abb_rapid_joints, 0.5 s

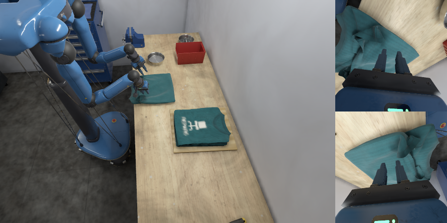R joints -10 -3 122 10 -100 -62, 449 -108 968, 28 23 -93, -94 27 -21, 27. L joints -20 -4 123 -5 -97 -43, 454 96 974, 38 -5 -92, 82 48 31, 27. Torso joints 756. Base. Camera 443 -1025 1991, 11 57 -81, 99 -15 3
T_ROB_R: MoveAbsJ [-10.4,-3.2,122.0,10.4,-100.0,-61.8], vmax, fine, tool0;
T_ROB_R: g_MoveTo 26.9;
T_ROB_L: MoveAbsJ [-20.5,-3.7,123.3,-5.0,-97.3,-43.2], vmax, fine, tool0;
T_ROB_L: g_MoveTo 27.3;
Set_torso [755.9];
Set_base [0.0,0.0,0.0];

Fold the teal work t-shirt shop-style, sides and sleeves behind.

T_ROB_R: MoveAbsJ [-5.2,-6.4,122.8,20.0,-96.6,-57.0], vmax, fine, tool0;
T_ROB_R: g_MoveTo 30.9;
T_ROB_L: MoveAbsJ [-15.8,-9.6,126.6,3.4,-88.8,-30.1], vmax, fine, tool0;
T_ROB_L: g_MoveTo 30.3;
Set_base [-0.2,0.0,0.0];
